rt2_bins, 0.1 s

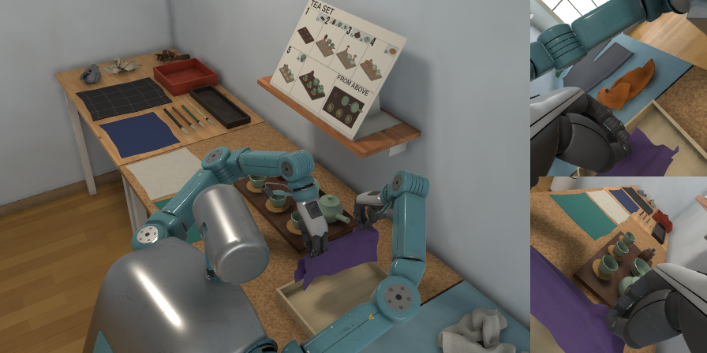R 650 -35 190, -1 -1 -100, 10 99 -1, 0, tips 14 48 121, 20 55 124, 3 51 124. L 475 -11 189, 0 1 -100, 11 99 1, 0, tips 17 -47 121, 21 -60 125, 4 -54 125. Base. Camera -199 -671 1098, 50 63 -59, 79 -62 1

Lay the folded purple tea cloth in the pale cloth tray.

0 128 128 128 128 128 128 255 128 128 128 128 128 128 128 128 128 128 128 128 128 128 128 255 128 128 128 128 128 128 128 128 128 128 128 128
